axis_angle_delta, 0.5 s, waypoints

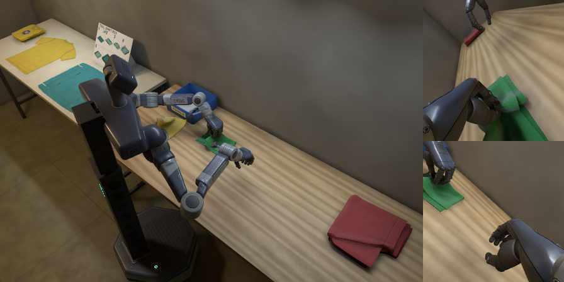R 466 -309 938, 5 1 -100, 94 34 5, 23, tips 15 28 124, 21 66 125, 4 66 126, -13 66 122, -27 68 110. L 508 17 855, 0 0 -100, -26 97 0, 4, tips 14 -33 125, 22 -51 126, 3 -53 126, -13 -49 123, -28 -49 109. Base. Camera -253 -1320 2305, 35 63 -69, 84 -53 -6

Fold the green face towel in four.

right position: 0.0 0.0 0.0; gripper: 2.4; thumb: 0.0 -0.1 0.0; index: 0.0 0.0 0.0; middle: 0.0 0.0 0.0; ring: 0.0 0.0 0.0; little: 0.0 0.0 0.0
left position: 0.1 0.0 4.1; rotation: 0.82 0.57 -0.02 0.8; gripper: 0.0; thumb: 0.5 -3.6 -1.6; index: -0.4 2.0 -0.9; middle: 0.1 1.0 -0.5; ring: 0.0 0.2 -0.1; little: 0.0 0.0 0.0
base: 0.0 0.0 0.0
